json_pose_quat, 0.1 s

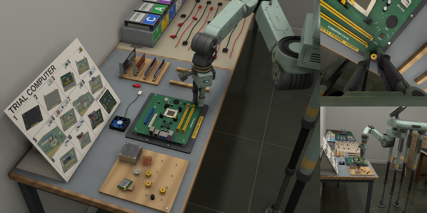R 524 33 39, 0 0 -100, 56 -83 0, 15. Base. Camera 302 1089 936, 26 -71 -65, -94 -33 -1
{"arm": {"position": [0.524, 0.033, 0.039], "rotation": [0.001, 0.956, 0.295, -0.001], "gripper": 0.015}, "base": [0.000, 0.000, 0.000]}

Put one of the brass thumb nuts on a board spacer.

{"arm": {"position": [0.525, 0.033, 0.039], "rotation": [0.000, 0.998, 0.055, -0.001], "gripper": 0.000}}
